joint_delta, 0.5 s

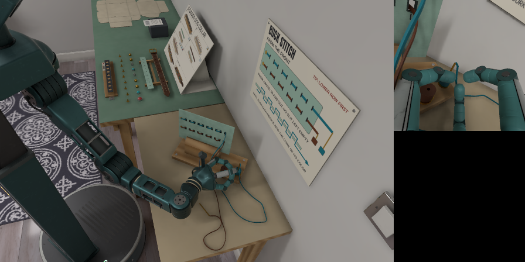R joints 85 39 58 89 -93 11, 356 -565 74, 84 -53 -8, -54 -84 -4, 16, tips 0 -16 136, 14 8 136, -14 8 136. Torso joints 504. Base. Camera -194 -753 889, 56 37 -74, 59 -81 4

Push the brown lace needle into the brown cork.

R524513647389524920501t500500500i499500500m500500500 B500500500
